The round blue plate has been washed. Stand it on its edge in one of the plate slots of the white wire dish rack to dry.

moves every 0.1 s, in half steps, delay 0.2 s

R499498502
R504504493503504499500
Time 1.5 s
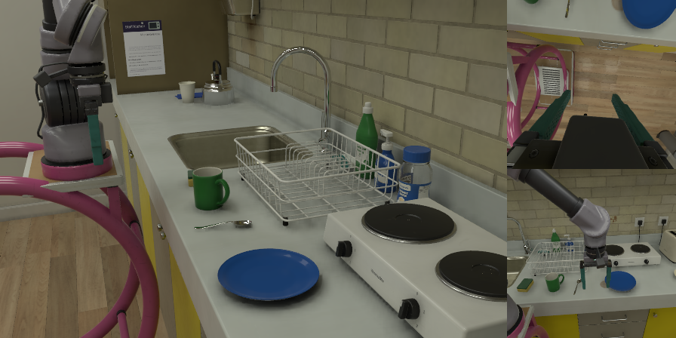C519 R420580500500600500531500405080e387459572

R515516481507508497500
R530532464513514494500
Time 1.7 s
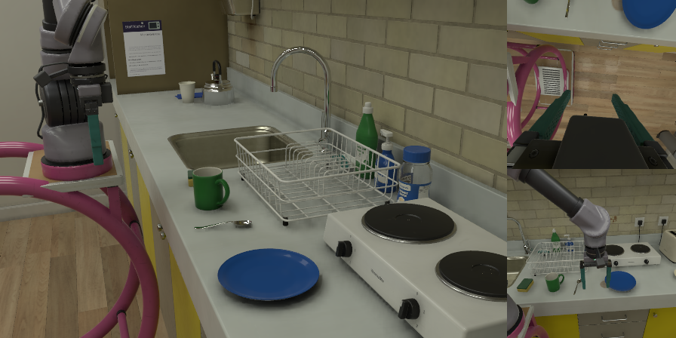C519 R421580500500600500531500405080e387459572

R544548450520522491500
R554556442524526492500
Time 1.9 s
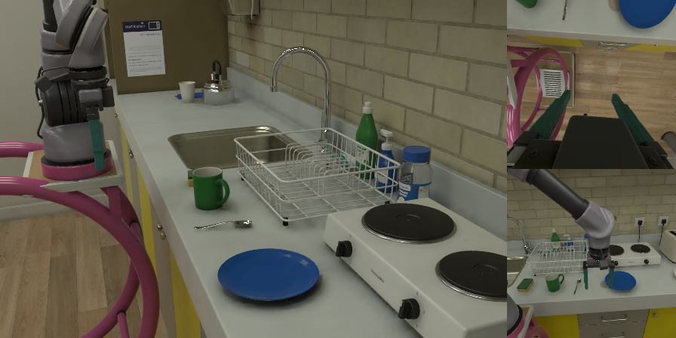C519 R423582498501600503527503404080e389460568

R556558438525528490500
R555556443525530490500
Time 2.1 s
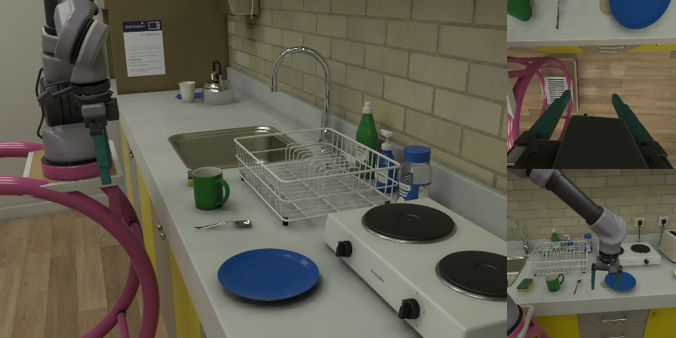C519 R428588492505599511519510402080e394463558

R553552446525530490460
R554550452525528490460
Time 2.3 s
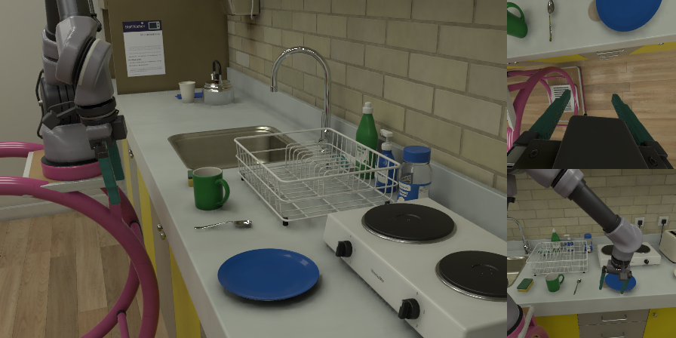C519 R434594485509598520510519402080e399468546

R551548454525528490460
R548546457526530488500
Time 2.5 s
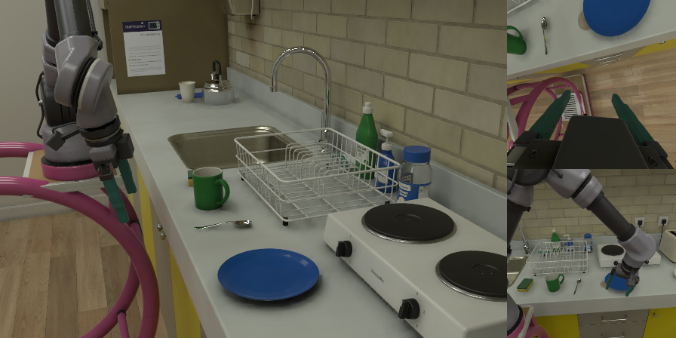C519 R440599480514595528500528404080e403475535

R549544460526530488460
R547542464525530490478
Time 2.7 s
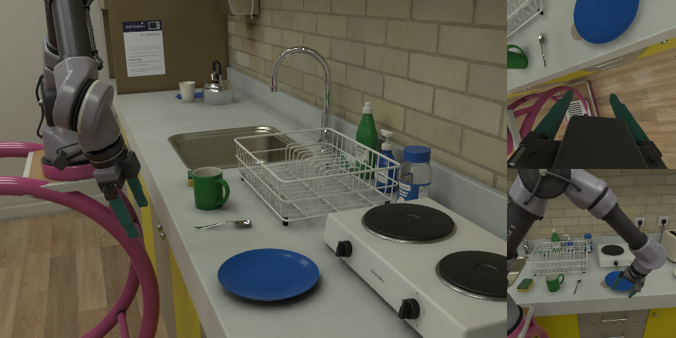C519 R445605475520592535492537407056e405482525

R546540468525530490500
R543536473525530490500
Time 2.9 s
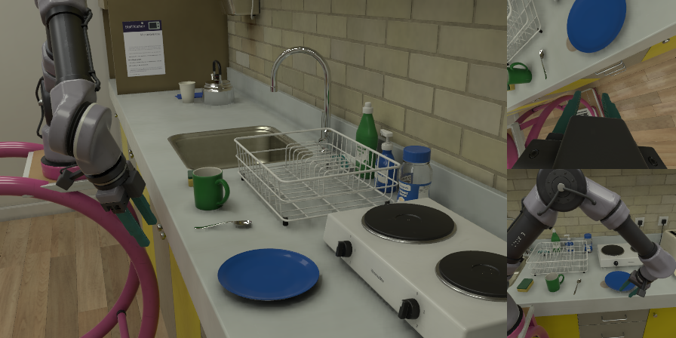C519 R450609471528587541484546413040e407489517

R539534475525530490500
R539532480524528489500
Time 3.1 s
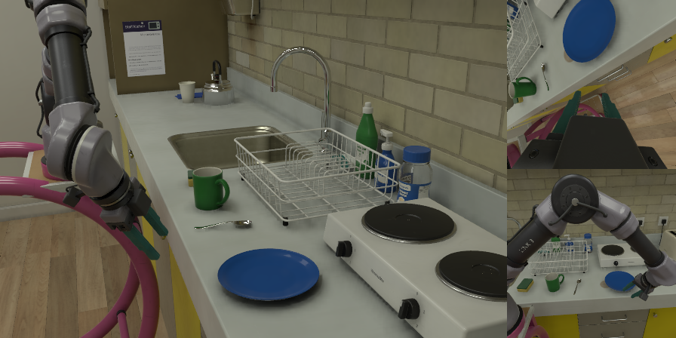C519 R455614468535582545476554419025e408496510

R538530481525530490500
R537528486526530488500
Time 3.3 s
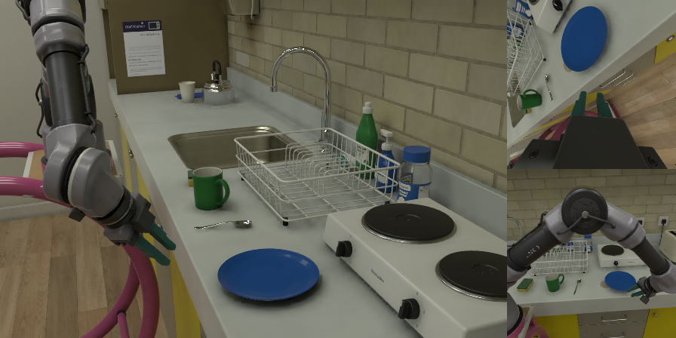C519 R459617465542577549470562427019e408503505

R537526490526530488500
R532524494525530490500
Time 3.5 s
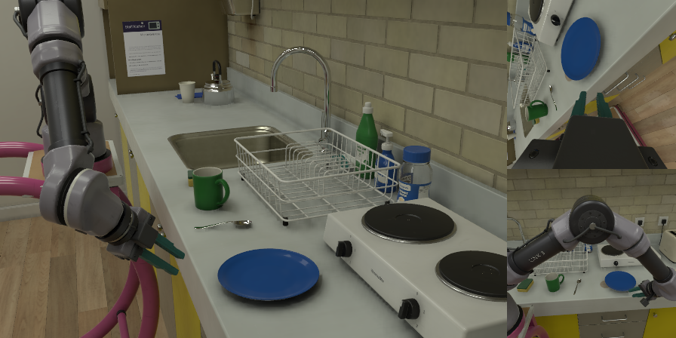C519 R462620463548572550467568434019e408509500

R531522496525530490500
R529518499524528489500
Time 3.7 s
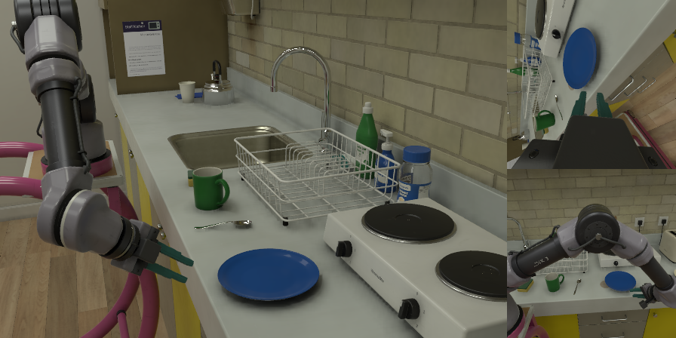C519 R467624462558564551462576448019e407514497

R526514504523524491500
R520512506516520494500
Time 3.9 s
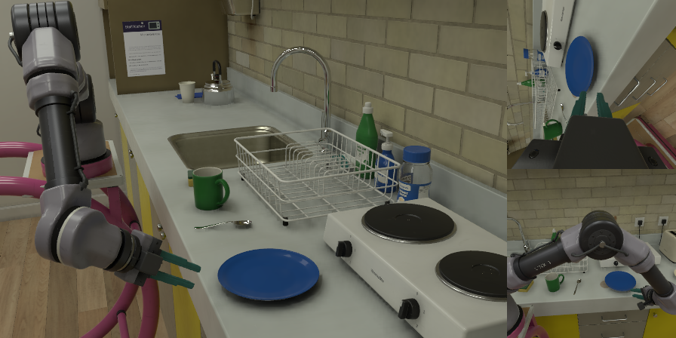C519 R471626461565557550460582459019e407519494

R513512506509512496500
R508506505506506499500
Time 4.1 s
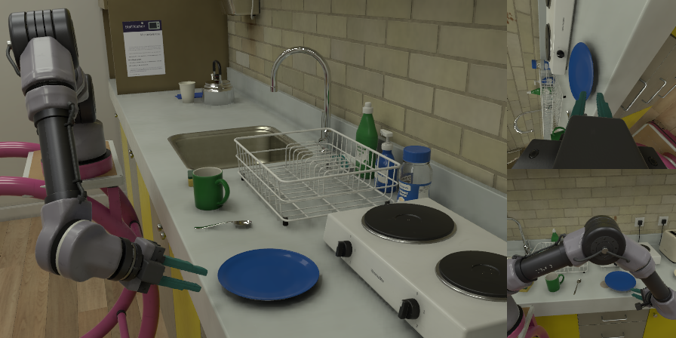C519 R473628462570551549460586469019e406522492

hold
hold
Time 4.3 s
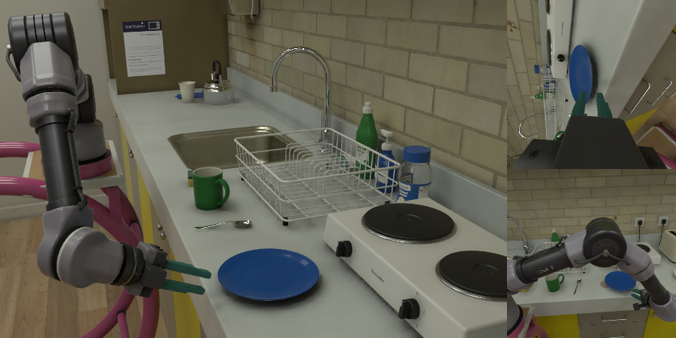C519 R474629462572550548459587472019e406523492

hold
hold
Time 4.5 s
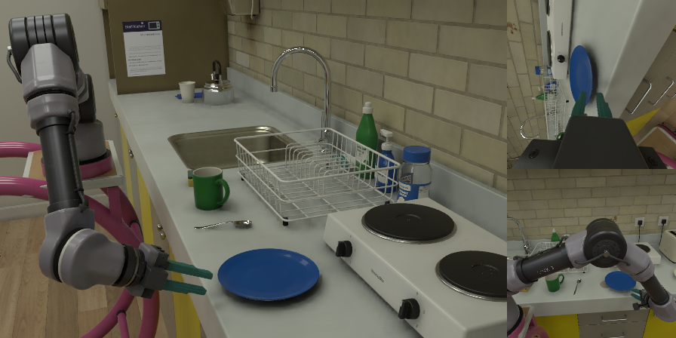C519 R475629463573549548459587473019e406524491

hold
R496496502
R496494502
hold
R498496503
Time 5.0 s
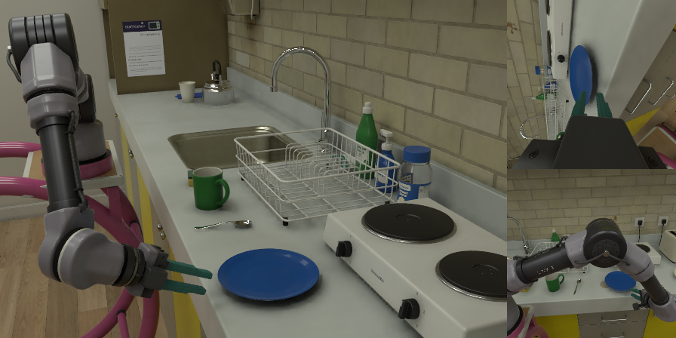C519 R475629463573549548459587473019e406524491

hold
hold
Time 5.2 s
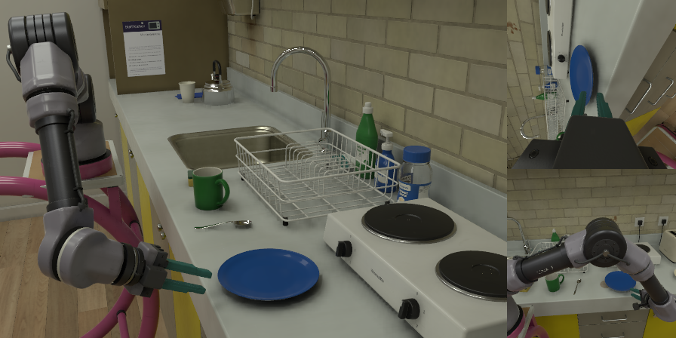C519 R475629463573549548459587473019e406524492

R503502502
R508510505
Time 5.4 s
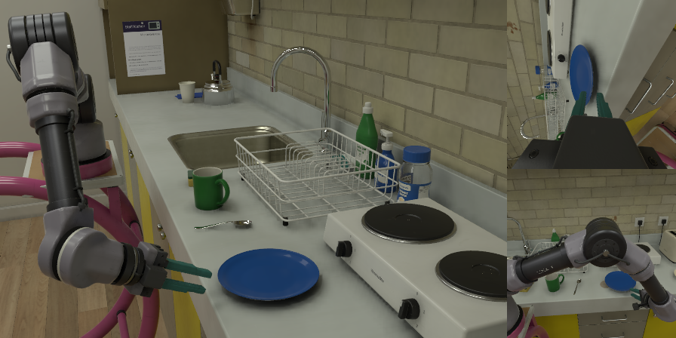C519 R475629463573549548459587473019e406523492

R519518512499502497500
R530522519
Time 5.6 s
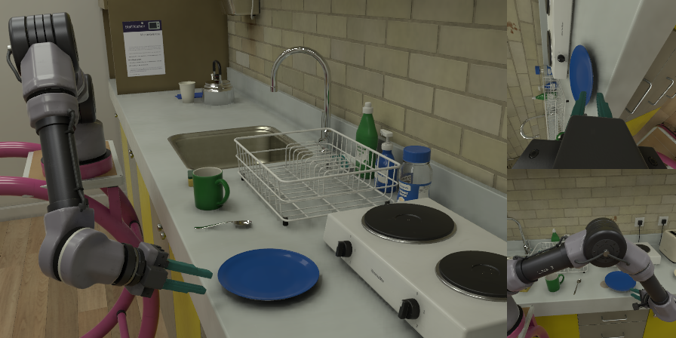C519 R475629463573549548459587473019e406524492

R535520523
R535512523
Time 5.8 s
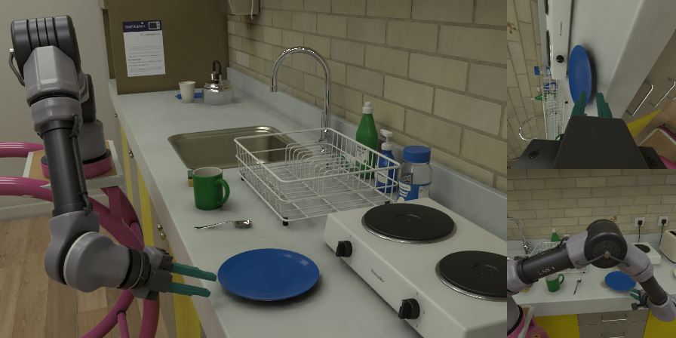C519 R478632464574548547460588473019e407525491

R528504520
R523500517
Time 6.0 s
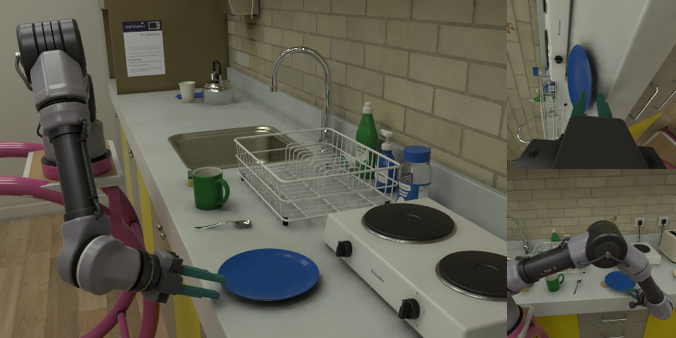C519 R482634466574548547460588473019e409526491

R516498512500500500500
R511498509
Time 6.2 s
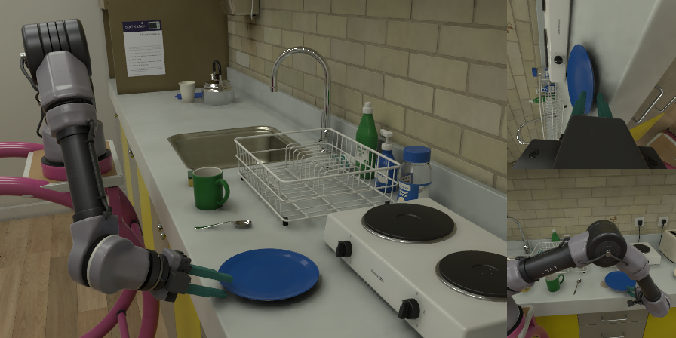C519 R484635468574548547460588474019e411527492

R506498506
hold
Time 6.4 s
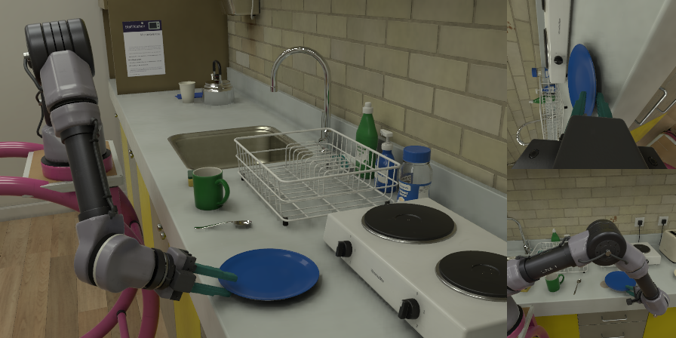C519 R486635469574548547460588474019e412527492

hold
R501498503500500500480
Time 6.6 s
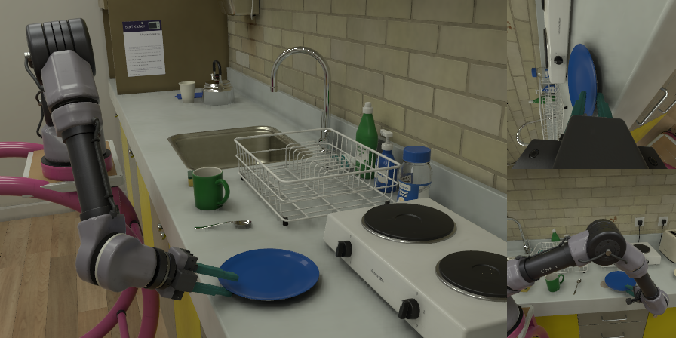C519 R487635469574548547460588474020e413527492

hold
hold
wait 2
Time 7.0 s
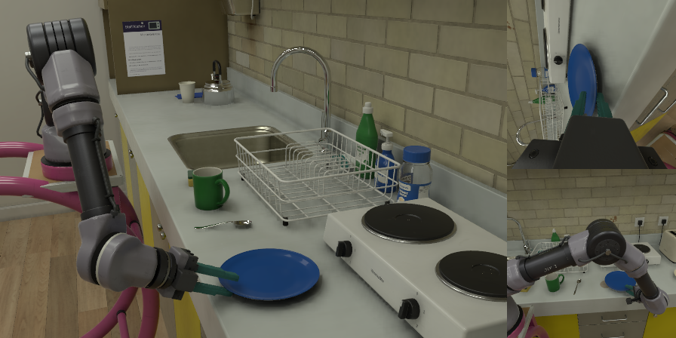C519 R487635470573549547459587474020e413526492

hold
R497496501
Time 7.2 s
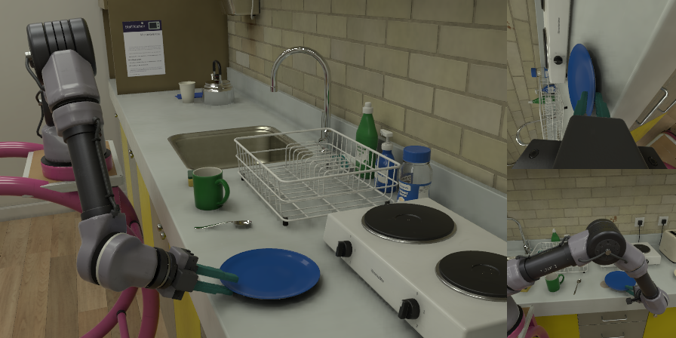C519 R487635470573548547459587474003e413527492

hold
hold
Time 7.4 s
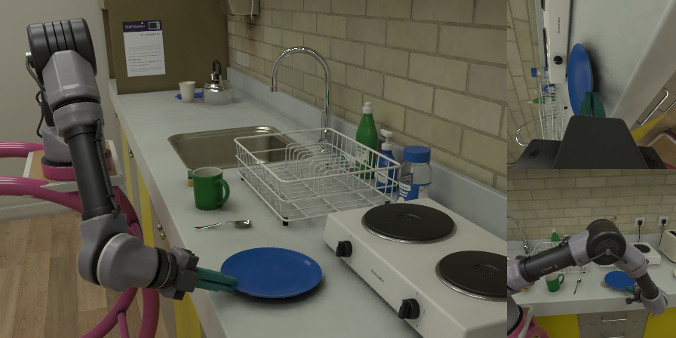C519 R487635470573549548459587474003e413527492

hold
hold
hold
R496496500
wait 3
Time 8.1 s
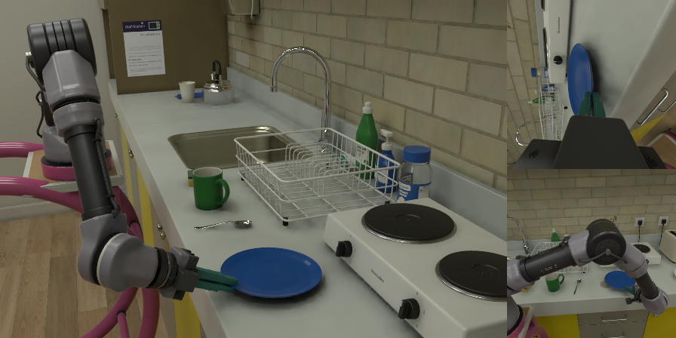C519 R487635470573549547459587473003e413527492

R499488502498500503500
R501480503495500508500
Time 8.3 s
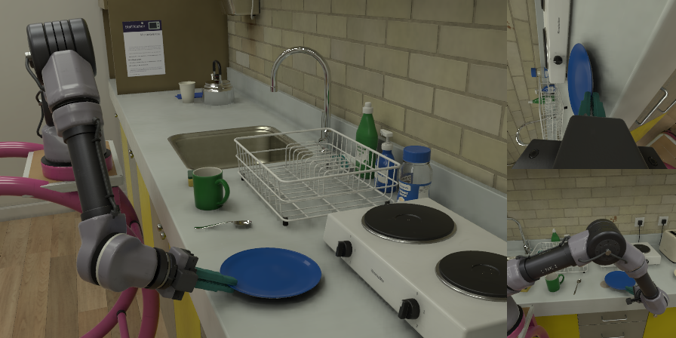C519 R487635470573549547459587473003e413527492

R502466504490500515500
R504456505487500520500
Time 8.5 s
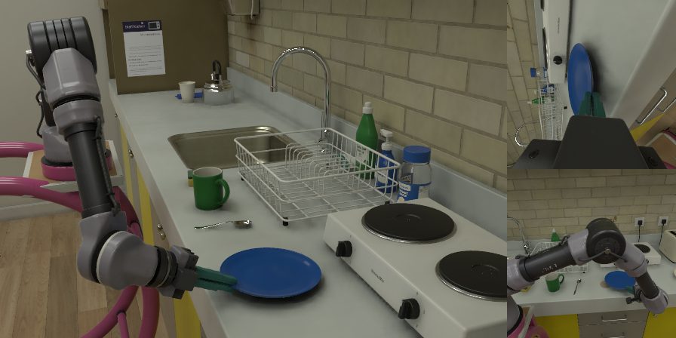C519 R487634469572551547458586472003e413526493

R506442506482500524500
R506436509480500528500
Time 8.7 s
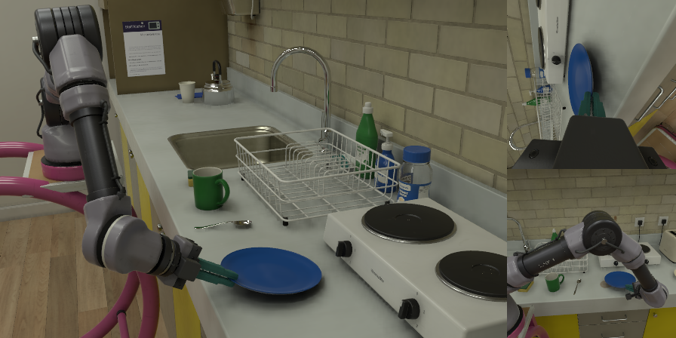C519 R487631470569557544452582469003e415521496

R509432508482500529500
R511432509482500529500
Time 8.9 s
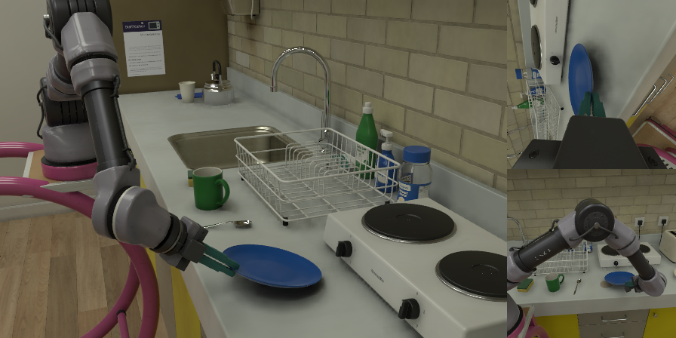C519 R488627470564565541446576465003e419512502

R511430509482500529500
R510430511483500527500
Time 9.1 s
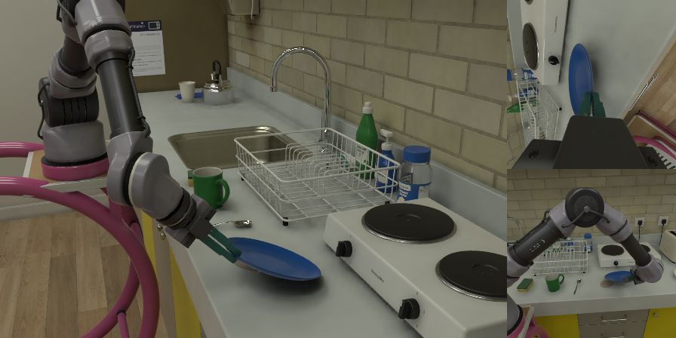C519 R489619471554576535436565458003e424504511

R509442508486500522500
R507458507490500515500
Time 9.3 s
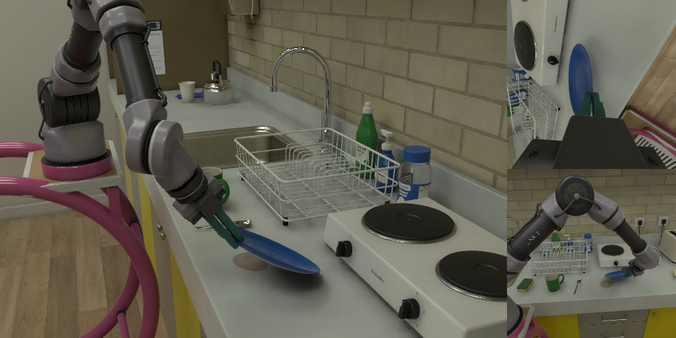C519 R490612472546584529429554454003e428498519

R502476504496500507500
hold
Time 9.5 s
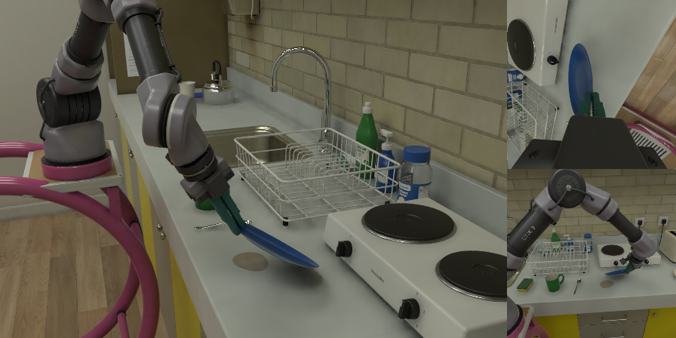C519 R491607472539589524425546452003e431493526

hold
hold
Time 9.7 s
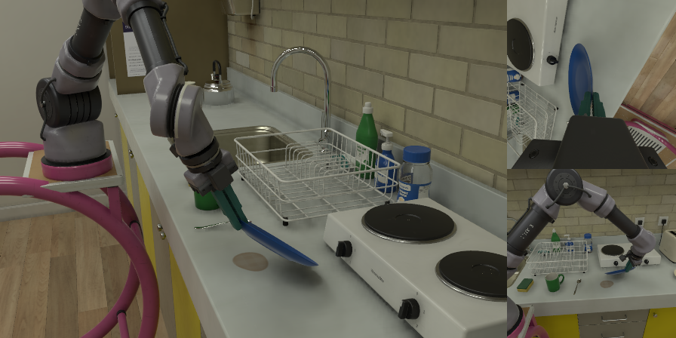C519 R491605473537590523424543451003e432492529

hold
hold
R499496502
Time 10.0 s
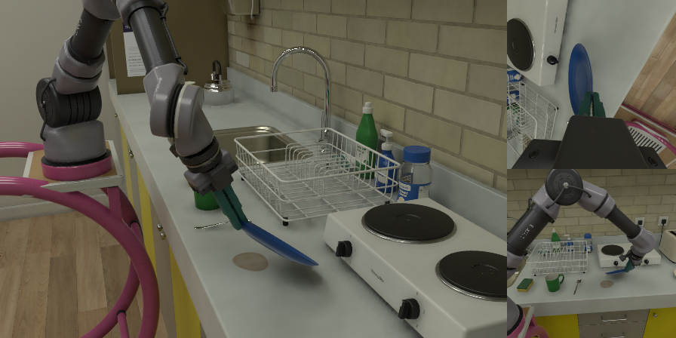C519 R491606473537590523424544451003e432492529

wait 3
R501476503500496500500
R505456503495490504500
R512428508490484508500
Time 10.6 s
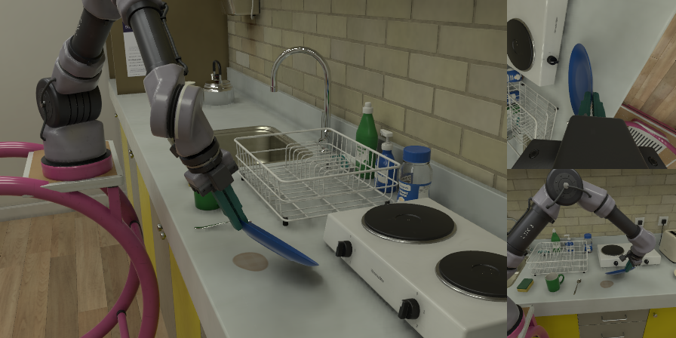C519 R492606473537590523424544451003e432492529

R518410516488480511500
R527398529484476514500
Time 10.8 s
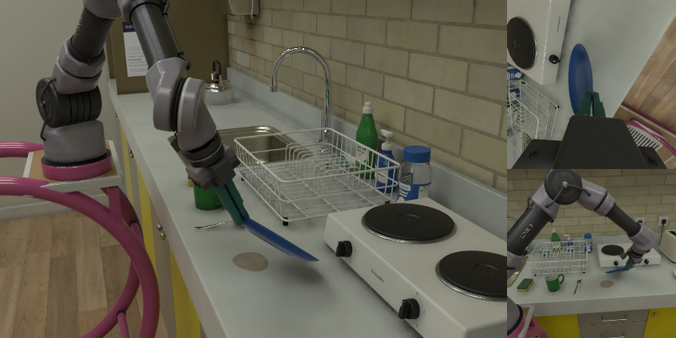C519 R492602473535591523425542448003e432491531

R533400542481474514500
R537406557481474511500
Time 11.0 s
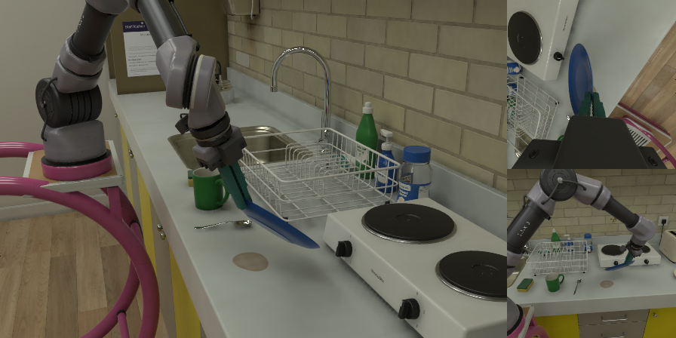C519 R494594474529593522427536441003e433488535

R538414567482474510500
R542424576480474509500
